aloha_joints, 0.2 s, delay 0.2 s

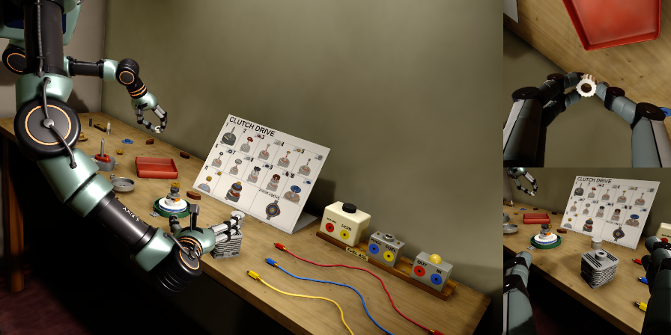R joints -5 32 51 -49 84 135, 403 -321 139, 49 87 -7, 87 -48 15, 126, tips 0 -75 146, 12 74 147, -12 74 147. L joints -24 27 120 4 -65 -10, 417 371 155, 52 20 -83, -79 49 -38, 16, tips 0 18 146, 12 -15 147, -12 -14 147. Torso joints 945. Base. Camera 99 -1156 599, 40 85 -33, 91 -37 17
[-0.412, 0.463, 2.088, 0.073, -1.139, -0.177, 0.13, 0.000, 0.018, 0.146, 0.012, -0.015, 0.147, -0.012, -0.014, 0.147, -0.083, 0.560, 0.892, -0.858, 1.460, 2.361, 1.00, 0.000, -0.075, 0.146, 0.012, 0.074, 0.147, -0.012, 0.074, 0.147, 0.945, 0.000, 0.000, 0.000]

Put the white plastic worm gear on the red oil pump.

[-0.389, 0.454, 2.065, 0.078, -1.142, -0.192, 0.01, 0.000, 0.011, 0.143, 0.012, -0.009, 0.145, -0.012, -0.010, 0.145, -0.063, 0.552, 0.875, -0.873, 1.461, 2.368, 1.00, 0.000, -0.075, 0.146, 0.012, 0.074, 0.147, -0.012, 0.074, 0.147, 0.945, -0.061, -0.036, 0.103]
